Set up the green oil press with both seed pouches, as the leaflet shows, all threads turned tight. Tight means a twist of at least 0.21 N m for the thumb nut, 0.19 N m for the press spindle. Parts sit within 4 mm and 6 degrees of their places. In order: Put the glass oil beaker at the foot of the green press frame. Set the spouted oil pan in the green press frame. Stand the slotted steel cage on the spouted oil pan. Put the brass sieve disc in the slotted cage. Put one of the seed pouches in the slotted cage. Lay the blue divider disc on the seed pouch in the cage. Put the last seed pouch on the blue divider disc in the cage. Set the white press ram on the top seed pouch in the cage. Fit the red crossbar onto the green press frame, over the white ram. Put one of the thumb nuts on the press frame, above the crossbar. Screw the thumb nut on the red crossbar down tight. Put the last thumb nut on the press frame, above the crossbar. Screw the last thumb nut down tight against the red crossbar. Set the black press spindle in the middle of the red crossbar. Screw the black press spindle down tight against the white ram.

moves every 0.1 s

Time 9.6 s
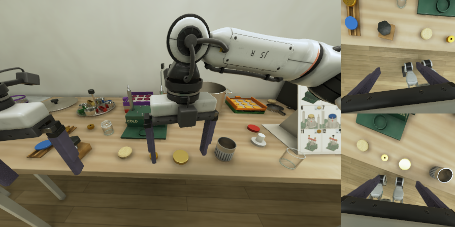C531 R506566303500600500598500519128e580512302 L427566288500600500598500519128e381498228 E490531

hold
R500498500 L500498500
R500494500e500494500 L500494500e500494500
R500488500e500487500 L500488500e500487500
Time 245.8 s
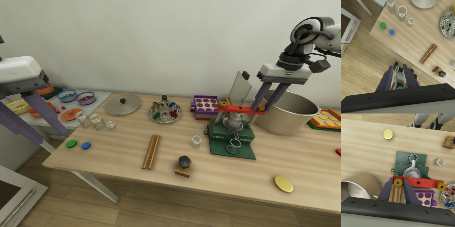C541 R595577345500600500401500517037e617516273 L425559293500600500581500558036e370519249 E500541

R500500500500449500500
R500500500500449500500
R500500500500449500500
R500500500500450500500
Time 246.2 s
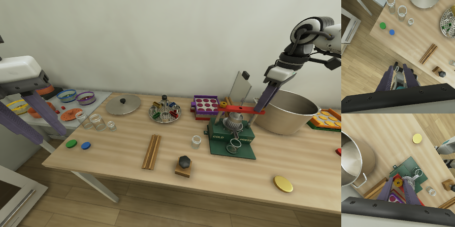C541 R595577345500600500418500442037e617518274 L425559293500600500581500558036e370519249 E500541

R500500500500450500500e500500500
R500500500500449500500
R500500500500449500500
R500501500500450500500
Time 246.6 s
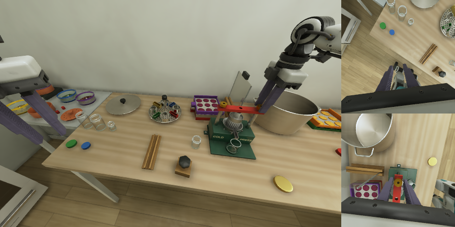C541 R595577345500600500491500400037e618519274 L425559293500600500581500558036e370519249 E500541

R500500500500450500500
R500500500500449500500
R500500500500449500500e499499502
R500500500500449500500
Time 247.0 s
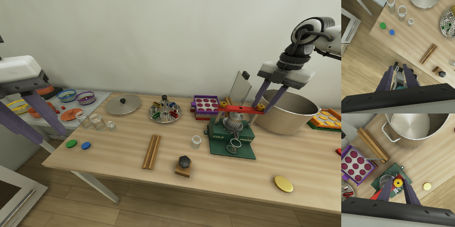C541 R595577345500600500556500417037e618520274 L425559293500600500581500558036e370519249 E500541

R500499500500449500500
R500500500500453499500
R500500500500471500500
R500500500500490500500
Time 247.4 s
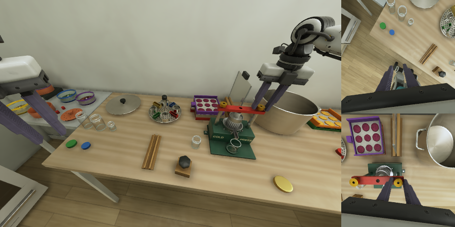C541 R594577345500600500596500473037e618521274 L425559293500600500581500558036e370519249 E500541

hold
R500500500500500500483
hold
hold
hold
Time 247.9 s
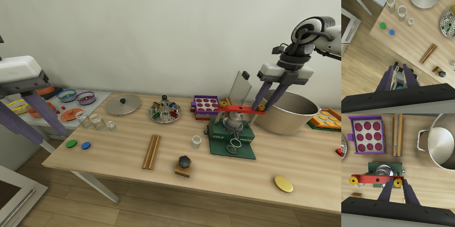C541 R595577345500600500597500477029e618521274 L425559293500600500581500558036e370519249 E500541

hold
hold
R500500500500504500500
R500501500500522500500
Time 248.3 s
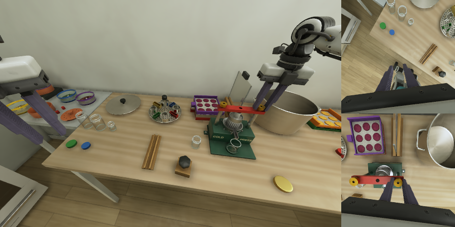C541 R595577345500600500595500470028e618521274 L425559293500600500581500558036e370519249 E500541

R500501500500541500500
R500501500500549500500e499495500
R500501500500550500500
R500501500500550500500
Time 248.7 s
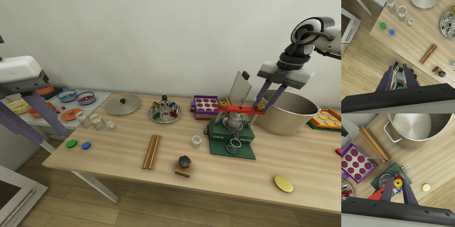C541 R595577345500600500551500414028e618520274 L425559293500600500581500558036e370519249 E500541

R500501500500550500500
R500501500500550500500
R500501500500551500500e499496500
R500501500500551500500
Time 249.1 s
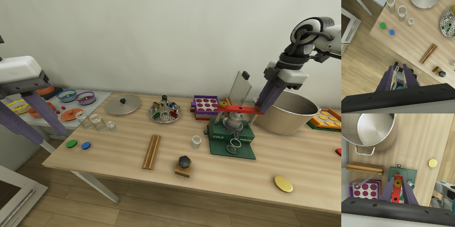C541 R595577345500600500477500403028e618519274 L425559293500600500581500558036e370519249 E500541

R500501500500550500500
R500501500500550500500
R500501500500550500500
R500501500500551500500e499495499
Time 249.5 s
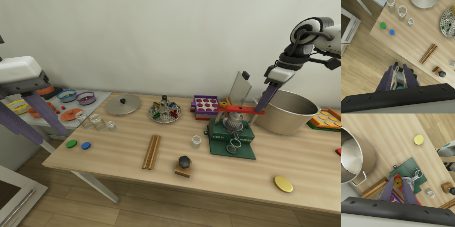C541 R595577345500600500421500438028e617518274 L425559293500600500581500558036e370519249 E500541

R500501501500551500500
R500501501500550500500
R500501501500550500500
R500501501500551500500
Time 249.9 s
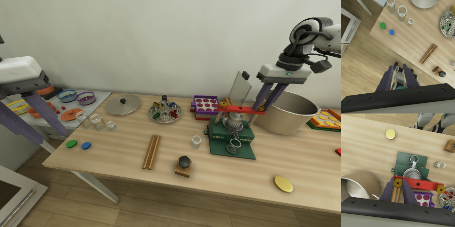C541 R595577345500600499402500520028e617517274 L425559293500600500581500558036e370519249 E500541

R500501501501551500500e500495497
R500501501501550500500
R500501501500550500500
R500501500500551500500
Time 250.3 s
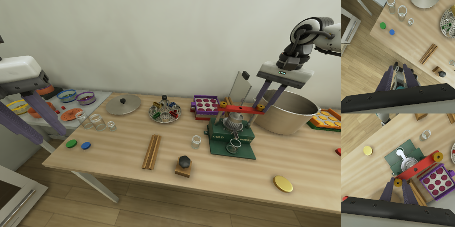C541 R595577345500600500436500577028e616515273 L425559293500600500581500558036e370519249 E500541

R500500500500551500500
R500500500500550500500
R500500500500549500500e498495500
R500500500500542500500
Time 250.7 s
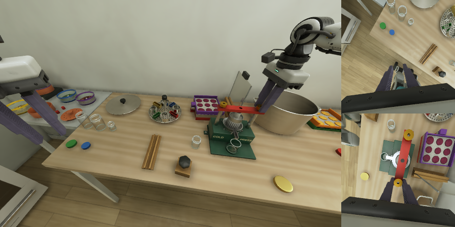C541 R594577345500600500515500599028e616513273 L425559293500600500581500558036e370519249 E500541

R500500500500534500500
R500500500500528500500
R500500500500523500500
R500500500500518500500
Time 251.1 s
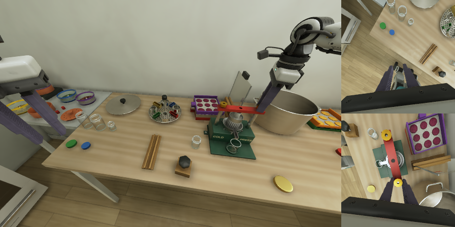C541 R595577345500600500551500586029e616513273 L425559293500600500581500558036e370519249 E500541

R500500500500514500500
R500500500500508500500
hold
hold
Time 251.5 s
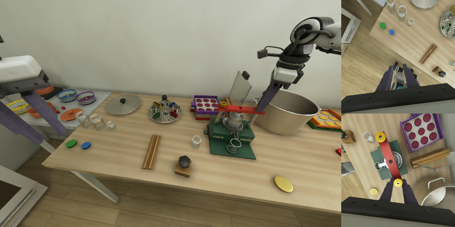C541 R594577345500600500558500581029e616513273 L425559293500600500581500558036e370519249 E500541

R500500500500511500500
R500500500500519500500
R500500500500513500500
R500500500500505500500
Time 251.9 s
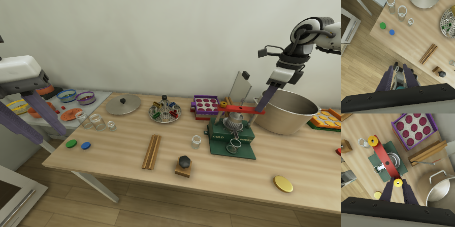C541 R594577345500600500571500570029e616512273 L425559293500600500581500558036e370519249 E500541

hold
hold
R500500500500510500500e499496499
R500500500500517500500
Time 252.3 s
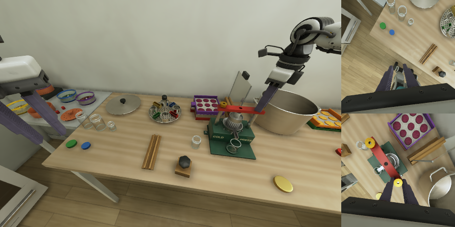C541 R595577345500600500578500562029e616512273 L425559293500600500581500558036e370519249 E500541

R500500500500513500500
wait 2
R500500500500500500510
R500500500500500500508
hold
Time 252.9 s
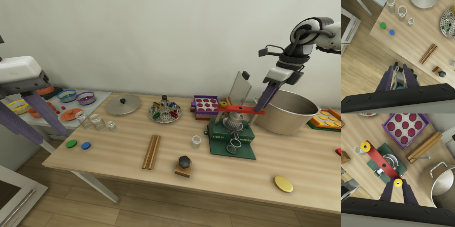C541 R595577345500600500583500556028e615511273 L425559293500600500581500558036e370519249 E500541

hold
hold
hold
R500500500500496500500
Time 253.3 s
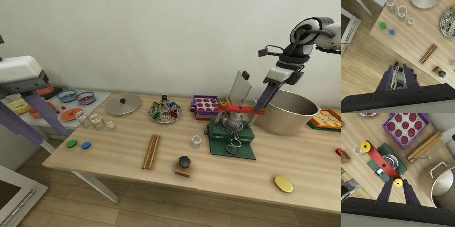C541 R595577345500600500583500556036e615511273 L425559293500600500581500558036e370519249 E500541

R500500500500478500500
R500500500500460500500
R500501500500452500500
R500501500500451500500
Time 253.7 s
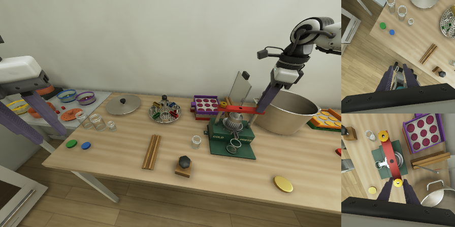C541 R595577345500600500545500589036e616513273 L425559293500600500581500558036e370519249 E500541

R500500500500450500500
R501500500500453500500e500501500
R500500500500471500500
hold
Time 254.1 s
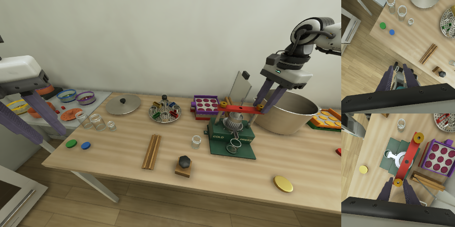C541 R595577345500600500484500599036e616514273 L425559293500600500581500558036e370519249 E500541

hold
R500500500500500500483
hold
hold
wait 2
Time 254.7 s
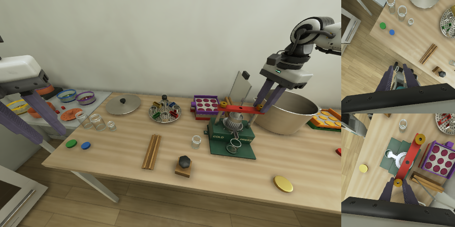C541 R594577345500600500483500599029e616514273 L425559293500600500581500558036e370519249 E500541

hold
R500500500500503500500
R500500500500517500500
R500500500500529500500
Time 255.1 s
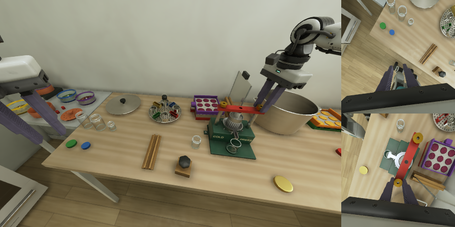C541 R595577345500600500494500600029e616514273 L425559293500600500581500558036e370519249 E500541

R500500500500522500500
hold
hold
hold
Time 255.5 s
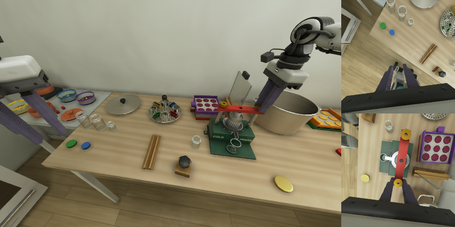C541 R594577345500600500512500599029e616513273 L425559293500600500581500558036e370519249 E500541

R501500500500510500500
R501500500500518500500
R500500500500514500500
hold
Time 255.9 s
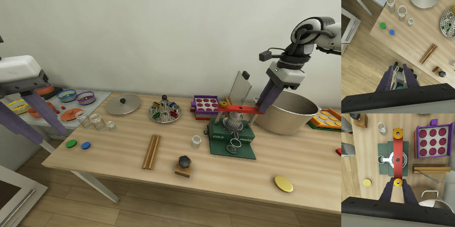C541 R595577345500600500527500596029e616513273 L425559293500600500581500558036e370519249 E500541

hold
R500500500500510500500
R500500500500518500500
R500500500500513500500
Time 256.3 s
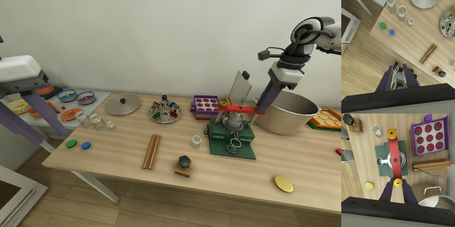C541 R595577345500600500542500591029e616513273 L425559293500600500581500558036e370519249 E500541

hold
hold
R500500500500517500500
R500500500500531500500
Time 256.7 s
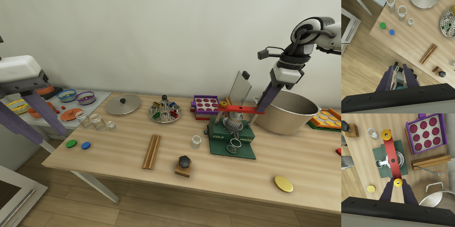C541 R595577345500600500548500588029e616513273 L425559293500600500581500558036e370519249 E500541

R500500500500523500500e498495500
hold
hold
hold
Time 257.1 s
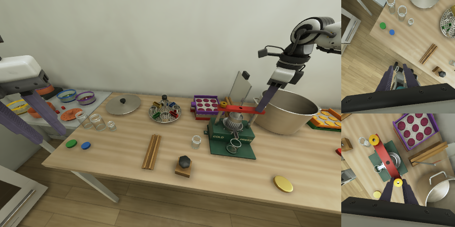C541 R595577345500600500569500572029e616512272 L425559293500600500581500558036e370519249 E500541

R500500500500510500500
R500500500500518500500
R500500500500513500500
R500500500500505500500
